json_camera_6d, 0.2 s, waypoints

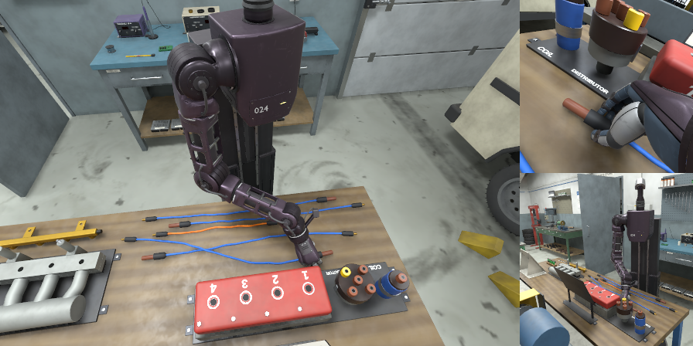R 186 283 789, 34 49 81, 29 76 -58, 21, tips 13 19 105, 20 52 106, 5 53 103, -9 34 56, -18 33 50. Base. Camera 803, -1 -64 -77
{"arm": {"position": [0.186, 0.283, 0.789], "rotation": [0.897, -0.426, -0.115, 0.287, 0.762, -0.581], "gripper": 0.021, "thumb": [0.013, 0.019, 0.105], "index": [0.020, 0.052, 0.106], "middle": [0.005, 0.053, 0.103], "ring": [-0.009, 0.034, 0.056], "little": [-0.018, 0.033, 0.050]}, "base": [0.000, 0.000, 0.000]}

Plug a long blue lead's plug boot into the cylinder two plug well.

{"arm": {"position": [0.185, 0.283, 0.792], "rotation": [0.898, -0.424, -0.116, 0.288, 0.767, -0.574], "gripper": 0.011, "thumb": [0.014, 0.030, 0.103], "index": [0.019, 0.048, 0.104], "middle": [0.005, 0.051, 0.104], "ring": [-0.009, 0.034, 0.055], "little": [-0.018, 0.033, 0.050]}, "base": [0.000, 0.000, 0.000]}
